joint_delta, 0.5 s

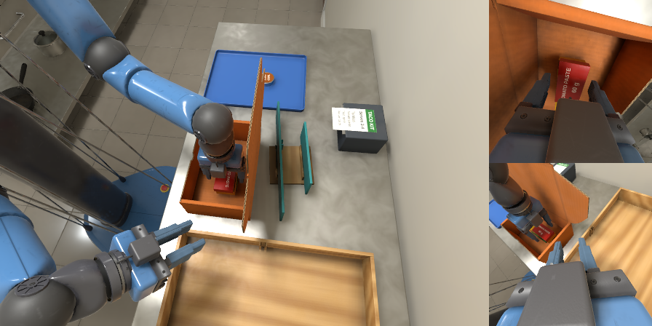R joints 25 -6 119 50 -89 -59, 488 -213 1036, 57 59 -57, 71 -70 -1, 32. L joints -29 21 78 0 -99 -60, 504 -21 902, 0 0 -100, -100 -1 0, 76. Torso joints 772. Base. Camera 617 -295 1511, -10 46 -88, 99 14 -4

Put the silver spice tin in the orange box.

R499500501499501501500 L539467686500390461500 B500500500
